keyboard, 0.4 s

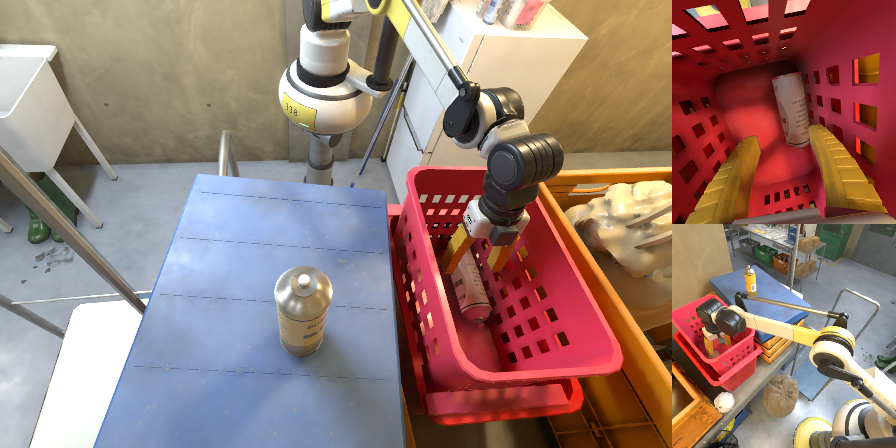R 327 563 319, 11 99 -11, 99 -10 5, 73. Camera 836, 8 81 58, 99 -10 0

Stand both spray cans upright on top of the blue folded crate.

> f22 q1 j1 x1
